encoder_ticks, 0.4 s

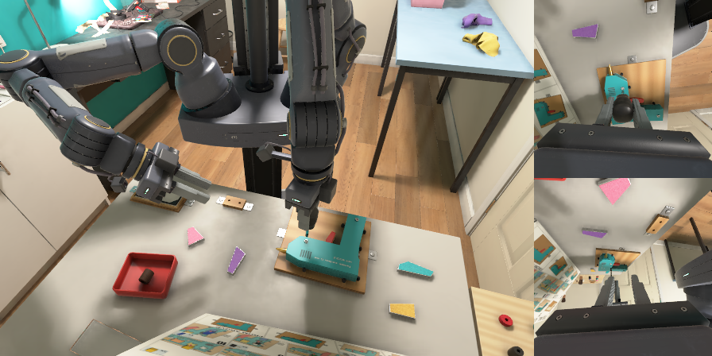R joints 68 72 79 111 -48 56 -63, 412 -134 163, 0 78 -62, -100 0 0, 30. L joints -47 56 -43 98 20 43 59, 468 77 127, 1 3 -100, -84 55 1, 31. Torso joints 557. Base. Camera 850 -16 616, -72 2 -70, 6 100 -2
2822,2871,2943,3316,1500,2682,1332,30,1509,2681,1563,3168,2271,2537,2722,31,557,0,0,2048

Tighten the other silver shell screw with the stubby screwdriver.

2822,2871,2943,3316,1500,2682,1331,30,1441,2762,1425,3145,2450,2623,3237,0,557,0,0,2048
